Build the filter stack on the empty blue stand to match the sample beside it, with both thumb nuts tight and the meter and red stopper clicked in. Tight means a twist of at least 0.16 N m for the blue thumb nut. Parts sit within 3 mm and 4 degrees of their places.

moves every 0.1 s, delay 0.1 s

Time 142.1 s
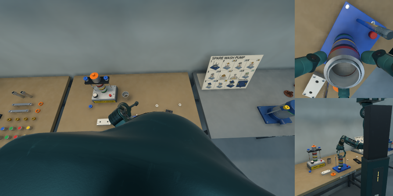C563 R469684307500600500504500400061t500461652i534520652m467519652e513646243

Rt500484500i514508500m485508500
hold
hold
hold
hold
hold
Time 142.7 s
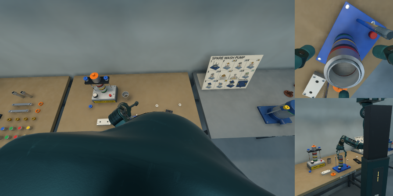C563 R469684307500600500504500400097t500443652i549528652m451528652e513646243

hold
R500498500500501500500
R501489499500506500500
R503480498500513500500
R506476498500517500500
R509477500500518500500
R512481506499519500500
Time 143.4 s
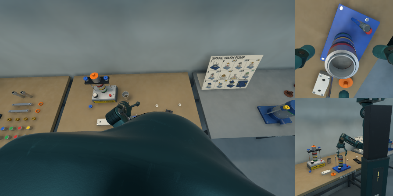C563 R470677307500600501487501401097t500443652i549528652m451528652e511646246

R515485511499519500500
R519488515500519500500
R523491516500519499500
R527494514500519499500
R529498512500518499500
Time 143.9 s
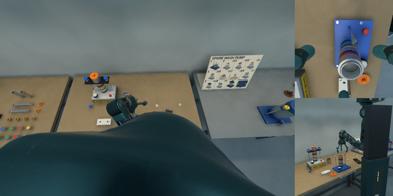C563 R480669313499600500453500412097t500443652i549528652m451528652e506646252

R531504508500519500500
R533509505500519500500
R535513502500519499500
R536517500500519499500
R536520498500518499500
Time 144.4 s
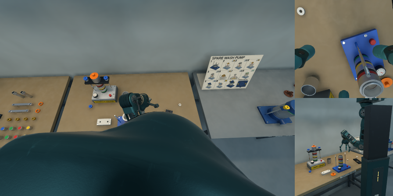C563 R497672317499600500425499434097t500443652i549528652m451528652e507646252

R536523497500518499500
R536525497501519499500
R536526496501519499500
R535526496500519499500
R534527496500519499500
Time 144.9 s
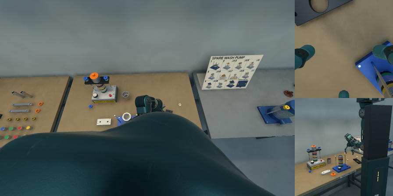C563 R517685316500600500406500465097t500443652i549528652m451528652e509646246

R532527497500519499500
R530527497500519499500
R528525497500519499500
R525522497500519500500
R521519498500518500500
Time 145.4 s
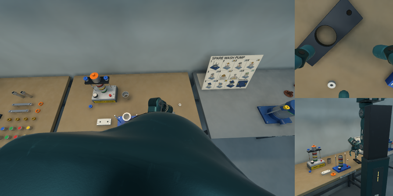C563 R535700314500600500400500501097t500443652i549528652m451528652e508646249

R516515499500517499500
R509508499500510499500
R502502499500503499500
hold
hold
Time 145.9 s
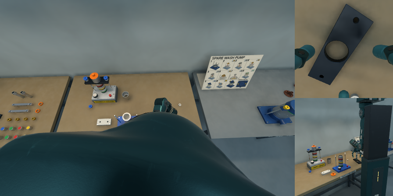C563 R542706313500600500403500524097t500443652i549528652m451528652e509646253

R500505500t500501500i499500500m501500500
R501512501t500505500i494497500m506497500
R502519501t500502500i499499500m501499500
R502523501t500506500i493496500m507496500
R501522501501501500500t500499500i502501500m498501500
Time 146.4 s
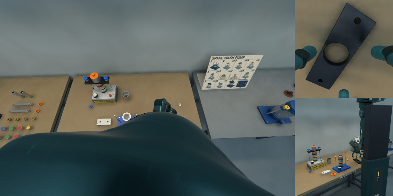C563 R542711313500600500403500524091t500446652i546527652m454527652e510646253

R500518500
R500512500500500500500t500497500
R500506500
hold
hold
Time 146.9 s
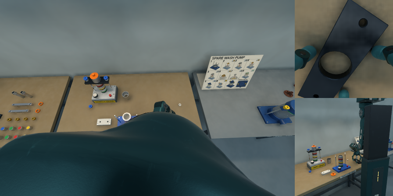C563 R542720313500600500403500525093t500445652i548527652m452528652e510646255

hold
Rt500505500i496497500m505497500
hold
Rt500505500
Rt500505500i496497500m504497500
Rt500501500i496497500m504497500
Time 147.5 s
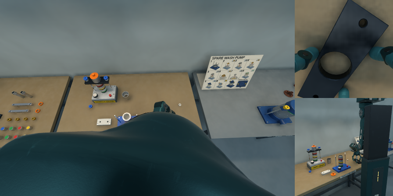C563 R542720313500600500403500525084t500449652i544525652m457525652e510646255

Rt500499500i496498500m504498500
Rt500499500i496497500m504498500
Ri496497500m504498500
Ri496497500m504498500
Ri496497500m499500500
Ri496497500
Ri495497500
hold
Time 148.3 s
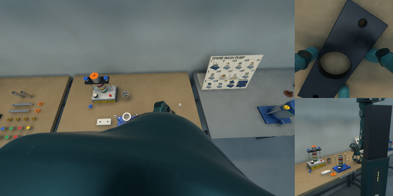C563 R542719313500600500403500525076t500449653i537522653m461523652e510646255

Rt500504500i496498499m505497500
Rt500511499i488493497m513492498
Rt500518497i481489493m521488494
R500499500t500519496i480488493m519489494
R500497500t500520496i484490495m515491495
R498491500500496500500t500520496i488492496m509494497
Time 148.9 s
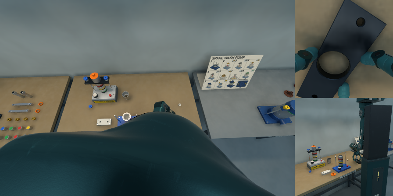C563 R542719313500600500403500525064t500449652i530517651m470518651e510646255

R495483501500490500500i490492497m508494498
R490477502500485500500i491492497m507493498
R484472503500482500500i491491497m507493498
R480468504500481500500i491490496m507492497
R476467505500481500500i492490496m507491497
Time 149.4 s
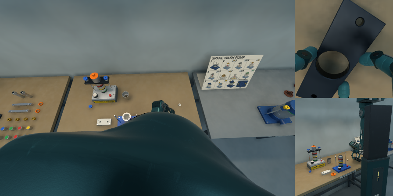C563 R538710314500600500400500504063t500448652i529517651m470517651e509646250

R473467504500481500500i492489496m507491497
R472467504500481500500i493488496m506490497
R470466504500481500500i493488497m506490497
R469467502500481501500i493487497m505489497
R468468501500481501500i494487497m505489497
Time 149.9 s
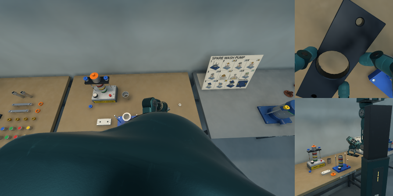C563 R523692316501600500405501468063t500448652i529517651m470517651e508646246

R468470500500482500500i494487496m505489497
R467471499500482500500i494486496m504489497
R468473498500481501500i495486496m504489497
R468475497500481501500i495486496m503488497
R468477496499481501500i496486497m503488498
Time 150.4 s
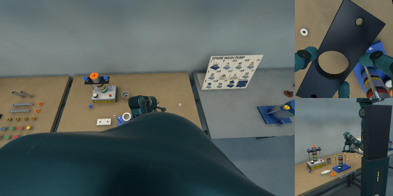C563 R505675316501600501423501437063t500448652i529517651m470517651e509646247

R468479494499481501500i496486497m502488498
R469482493500481500500i496486497m502488498
R470486492500481500500i496486497m502487498
R470489490500481501500i496486497m502487498
R471492488500482501500i496486497m502487498
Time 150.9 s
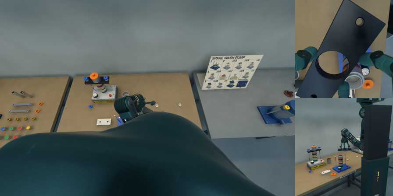C563 R488665312501600500451501413063t500448652i529517651m470517651e507646251

R473495488500482501500i496486497m502487498
R475499489500481500500i496486497m502487498
R478503490500481500500i496486497m502487498
R482505491499481501500i496486497m502487498
R487506493499481501500i496486497m502487498
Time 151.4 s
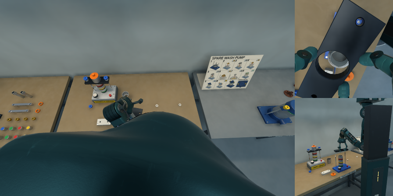C563 R474664306501600501484501401063t500448652i529517651m470517651e507646250

R492505496500486501500i496486497m502487498
R497502498i496486497m502487498
R499500499500499500500i496486497m501487498
R500499500i496486497m501487498
Ri496486497m501487498
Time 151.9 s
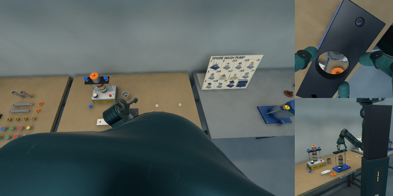C563 R469666304500600500505500400063t500448652i529517651m470517651e508646248

R501501499i496486497m501487498
R502505497501500501500i496486497m501487498
R502509497i496486497m501487498
R502511497i496486497m501487498
R501513498500501500500i496486497m501487498
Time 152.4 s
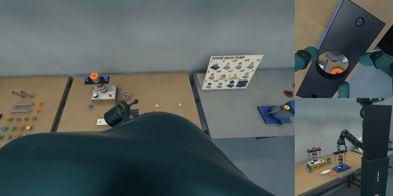C563 R470669303500600500505500400063t500448652i529517651m470517651e511646246

R500515500i496486497m501487498
R500516500i496486497m501487498
R500514500i496486497m501487498
R500511500i496486497m501487498
R501507500i496486497m501487498
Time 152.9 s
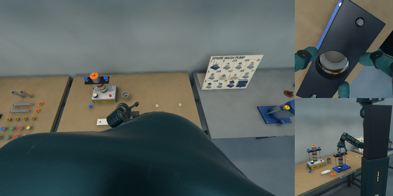C563 R470677303500600500504500400063t500448652i529517651m470517651e514646243

R501503500i496486497m501487498
R500501500i496486497m501487498
Ri496486497m501487498
Ri496486497m501487498
Ri496486497m501487498
Rt500511499i497494499m502495499
Rt500499500i499500500m501500500
Ri501500500m499501500
Rt500499500i502501500m498501500
Rt500499500i502501500m498501500
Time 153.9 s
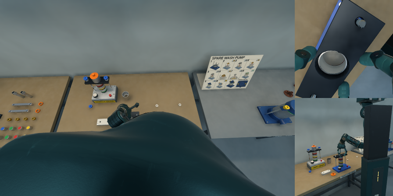C563 R470679303500600500504500400066t500445652i530517651m469518651e515646242

Rt500498500i503502500m497502500
Rt500492500i513508501m487508501
Rt500492500i520512501m481511501
Rt500496500i516509501m486508501
Rt500501500i507504500m494504500
Rt500504500
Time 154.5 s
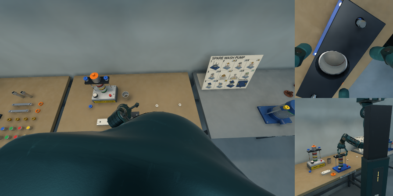C563 R470679303500600500504500400098t500438652i547527652m453527652e515646242

Rt500505500
R500497500t500505500
R500493500
R500490500
R500489500
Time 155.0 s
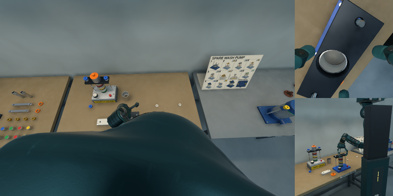C563 R470678303500600500504500400095t500444652i548528652m452528652e514646242

R500492500
R500496500
hold
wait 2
Rt500496501i503502501m496502501
Rt500487502i511507502m488507502
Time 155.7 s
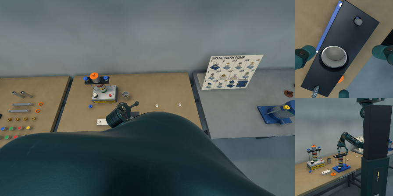C563 R470674303500600500504500400095t500444652i548528652m452528652e513646243

Rt500480502i520511501m480511501
Rt500475499i521512499m479512499
Rt500484498
hold
Rt500498499
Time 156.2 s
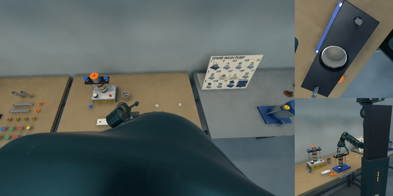C563 R470674303500600500504500400148t500417653i572541653m428541653e513646243

hold
hold
R506497504500501500500t500506500i498499500m502499500
R512493508500503500500t500512500i493496500m507496500
R516491512500505500500t500513500i490494500m510494500
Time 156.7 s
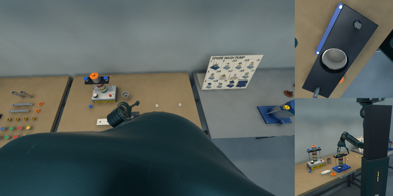C563 R472673304500600500503500400147t500419652i571541653m429541653e513646243

R518491515500506500500t500510500i490494500m510494500
R520492518500507500500t500506500i490495500m509495500
R521493520500507500500t500504500i490494500m509495500
R521497523500507499500t500504500i490494500m510494500
R521501524500508499500t500505500i490494500m510495500
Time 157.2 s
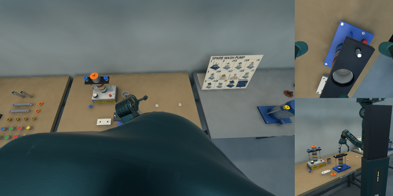C563 R482669314499600500490500400114t500433653i556532653m444533653e509646246

R521506524500508500500t500507500i490494500m510494500
R522511524500507500500t500508500i490494500m510494500
R522516522501506499500t500508500i490494500m510494500
R523520520501507499500t500508500i490494495m510494496
R524523518501507500500t500509500i490494490m510494491
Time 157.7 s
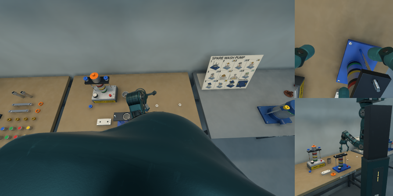C563 R494675326500600500477500403084t500443652i541524653m458524653e507646252

R525526517501506500500t500508500i490494486m510494487
R525528515501505499500t500511496i490494488m510494487
R525530514501506499500t500512492i492495493m509495492
R525531513501506500500t500511489i497498497m503498496
R525531512501505500500t500512488i497498499m503498499
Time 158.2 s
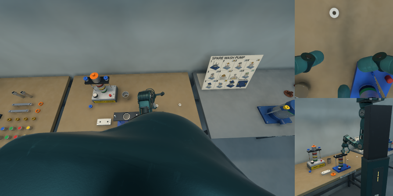C563 R508690335499600500465500406049t500460647i525515637m474515637e508646254

R524531511500505499500t500511492
R522531511500505499500t500509498i492495496m508495496
R520529510501505500500t500494504i499500500m501500500
R518527508501504500500t500497500
R515522506501503499500t500500497
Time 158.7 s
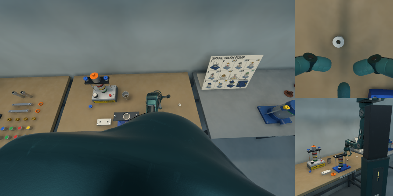C563 R520707341499600500457499410037t500468641i521512635m479512635e509645259

R511517505501502499500i502501501
R506509503t500503498
R502503500t500502499
Rt500502500
hold
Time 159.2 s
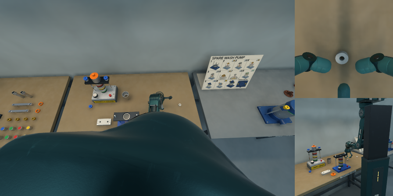C563 R525713343500600500455500411038t500472637i523513636m476514636e510645262

R500501500
R501507501500501500500
R501514502
R501521502
R500524501
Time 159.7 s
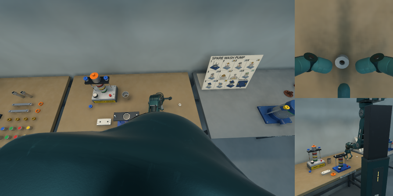C563 R525717344500600500454500411037t500473637i523513636m476514636e510645263

R500518500
R500510500
R500504500
hold
Rt500499500
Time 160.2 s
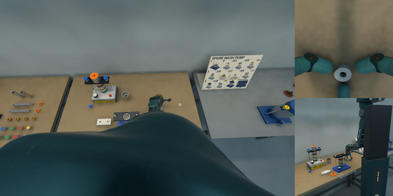C563 R525724344500600501454501411037t500473636i523513636m477514636e510644266

hold
Rt500502500i498499500m502499500
Rt500505500i496498500m504498500
hold
Rt500504500i496498500m504498500
Ri496498501m504498501
Rt500502501m504498501
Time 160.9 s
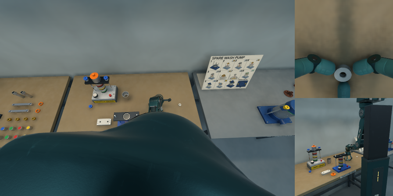C563 R525724344500600501454501411028t500478636i520511636m480511636e510644266

Rt500503501i496498501m504498501
Rt500504500i496498500m504498500
Rt500504500i496498500m504498500
Rt500500499i498499499m502499499
Rt500502498i496498497m504498497
hold
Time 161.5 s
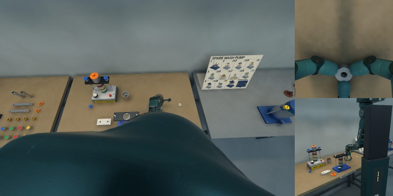C563 R525724344500600501454501411020t500481637i516509637m484509637e510644266

hold
R500499500
R500497500
R500494500
R500490499
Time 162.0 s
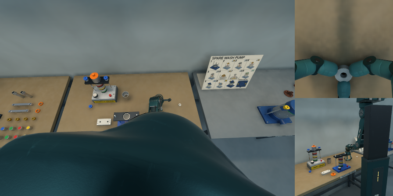C563 R525724344500600501454500411019t500481636i515509636m485509636e510644266

R496482498500498500500
R491474496500497500500
R481468493499496500500
R472465491499495500500
R465465489500494500500
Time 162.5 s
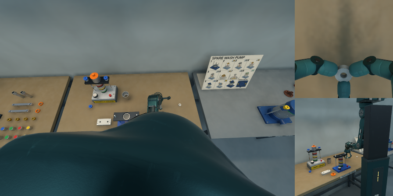C563 R520712342500600500458500409019t500481636i515509636m485509636e509645260

R460466487500493500500
R459467485499493501500
R459467484499493501500
R459468483499492500500
R459468481499492500500
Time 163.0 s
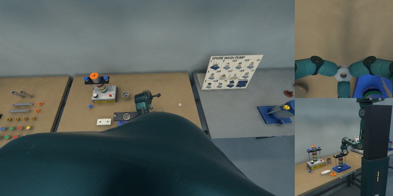C563 R500693335500600501469501405019t500481636i515509636m485509636e507646253

R459469480499492501500
R459470479499492501500
R459471478499492500500
R458473476499491500500
R457476474499491501500
